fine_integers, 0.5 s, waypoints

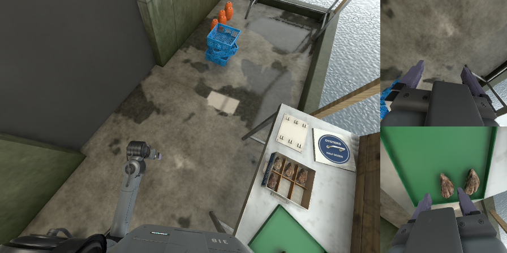R -124 -497 103, 0 0 -100, -66 -76 0, 66. L 304 246 109, 0 0 -100, 0 -100 0, 94. Base. Camera 216 6 870, 37 4 -93, 10 -100 0
-12402,-49695,10291,29411,-10975,14,6559,30407,24583,10905,31412,1,-7,9400,0,0,0

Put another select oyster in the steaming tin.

-14171,-49636,8390,29319,-11272,56,6559,30423,24599,10907,31416,0,-1,9400,-1,-12,0
